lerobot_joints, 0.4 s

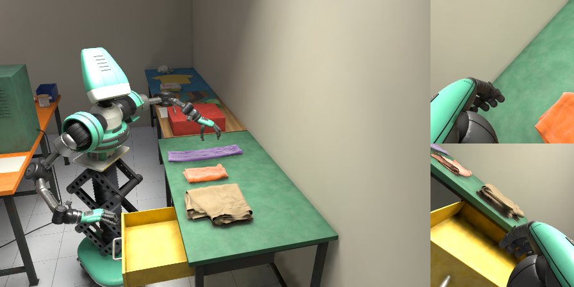R joints -43 19 46 113 -68 66 94, 264 -392 817, 41 31 -86, 69 51 51, 66, tips 15 6 124, 21 87 126, 4 87 125, -13 88 121, -27 89 109. L joints 75 72 -65 121 45 -75 66, 530 291 1008, 16 4 -99, -95 -25 -17, 76, tips 15 -1 125, 21 -92 126, 4 -92 126, -12 -92 122, -27 -92 108. Torso joints 257. Base. Camera 1115 -1424 1841, -28 86 -43, 95 31 1
{"right_j1.pos": -42.9, "right_j2.pos": 19.0, "right_j3.pos": 46.2, "right_j4.pos": 113.1, "right_j5.pos": -67.6, "right_j6.pos": 66.3, "right_j7.pos": 93.7, "right_grip.pos": 69, "right_thumb_x.pos": 14.6, "right_thumb_y.pos": 5.7, "right_thumb_z.pos": 124.3, "right_index_x.pos": 20.9, "right_index_y.pos": 86.8, "right_index_z.pos": 125.6, "right_middle_x.pos": 3.9, "right_middle_y.pos": 87.0, "right_middle_z.pos": 125.3, "right_ring_x.pos": -12.8, "right_ring_y.pos": 87.7, "right_ring_z.pos": 121.3, "right_little_x.pos": -27.5, "right_little_y.pos": 89.2, "right_little_z.pos": 109.2, "left_j1.pos": 74.8, "left_j2.pos": 72.3, "left_j3.pos": -65.4, "left_j4.pos": 121.3, "left_j5.pos": 44.7, "left_j6.pos": -75.1, "left_j7.pos": 65.6, "left_grip.pos": 79, "left_thumb_x.pos": 15.0, "left_thumb_y.pos": -1.4, "left_thumb_z.pos": 124.7, "left_index_x.pos": 20.9, "left_index_y.pos": -92.1, "left_index_z.pos": 125.7, "left_middle_x.pos": 3.9, "left_middle_y.pos": -92.5, "left_middle_z.pos": 125.7, "left_ring_x.pos": -12.3, "left_ring_y.pos": -92.4, "left_ring_z.pos": 122.0, "left_little_x.pos": -27.5, "left_little_y.pos": -92.3, "left_little_z.pos": 108.1, "t1.pos": 257.1, "forward.pos": 0.0, "left.pos": 0.0, "turn_left.pos": 0.0}

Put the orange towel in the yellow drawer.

{"right_j1.pos": -43.4, "right_j2.pos": 26.0, "right_j3.pos": 45.9, "right_j4.pos": 123.0, "right_j5.pos": -69.8, "right_j6.pos": 65.8, "right_j7.pos": 105.1, "right_grip.pos": 69, "right_thumb_x.pos": 14.7, "right_thumb_y.pos": 5.8, "right_thumb_z.pos": 124.3, "right_index_x.pos": 20.9, "right_index_y.pos": 87.0, "right_index_z.pos": 125.5, "right_middle_x.pos": 3.9, "right_middle_y.pos": 87.3, "right_middle_z.pos": 125.3, "right_ring_x.pos": -12.7, "right_ring_y.pos": 87.9, "right_ring_z.pos": 121.3, "right_little_x.pos": -27.6, "right_little_y.pos": 90.1, "right_little_z.pos": 109.3, "left_j1.pos": 74.0, "left_j2.pos": 76.0, "left_j3.pos": -64.8, "left_j4.pos": 122.2, "left_j5.pos": 46.6, "left_j6.pos": -75.1, "left_j7.pos": 66.2, "left_grip.pos": 79, "left_thumb_x.pos": 15.1, "left_thumb_y.pos": -1.4, "left_thumb_z.pos": 124.9, "left_index_x.pos": 20.9, "left_index_y.pos": -92.2, "left_index_z.pos": 125.7, "left_middle_x.pos": 4.0, "left_middle_y.pos": -92.6, "left_middle_z.pos": 125.7, "left_ring_x.pos": -12.2, "left_ring_y.pos": -92.6, "left_ring_z.pos": 122.0, "left_little_x.pos": -27.9, "left_little_y.pos": -94.2, "left_little_z.pos": 107.3, "t1.pos": 257.7, "forward.pos": 0.0, "left.pos": -0.1, "turn_left.pos": 0.0}
